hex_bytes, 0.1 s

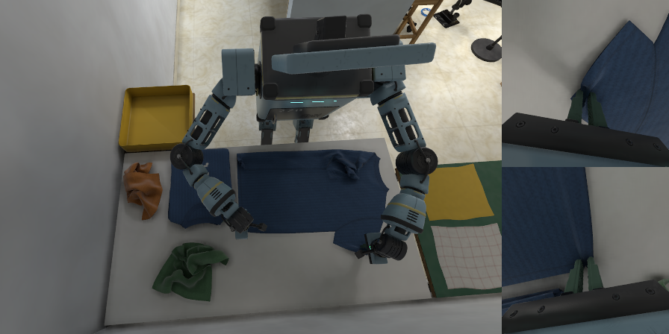R -29 1079 128, 0 100 -1, 5 -1 -100, 10. L 484 1079 40, 0 100 0, -5 0 100, 11. Base. Camera 1114, 1 94 35, 100 -1 0

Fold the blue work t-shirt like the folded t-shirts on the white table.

7FE7E6800800800800F4A7F6827800800800800F20800800800
